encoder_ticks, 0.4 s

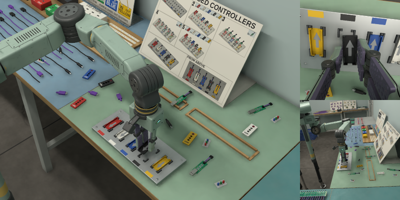R joints 22 97 87 102 83 92 74, 375 -482 56, 0 0 -100, 30 95 1, 23. Torso joints 604. Base. Camera -364 -806 1006, 66 28 -69, 39 -92 0
2294,3151,3038,3207,2989,3093,2889,23,604,0,0,2048

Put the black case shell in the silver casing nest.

2306,3144,3041,3195,2997,3087,2956,18,604,0,0,2048
